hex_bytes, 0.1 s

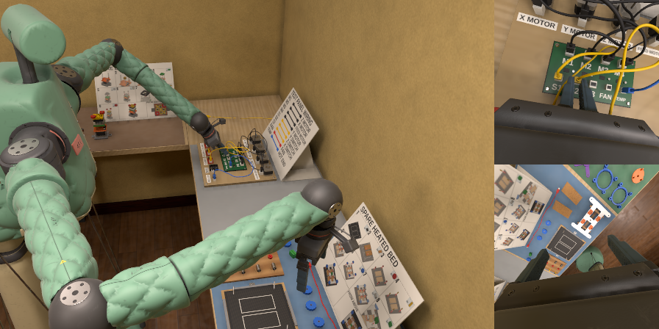R 165 812 757, 0 100 0, -49 0 -87, 110. L -85 1203 1873, 56 82 10, 17 0 -98, 11. Base. Camera 1246, 1 56 83, 100 -2 0

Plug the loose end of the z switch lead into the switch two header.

800800800800800800000800800800800800800CD8800800800
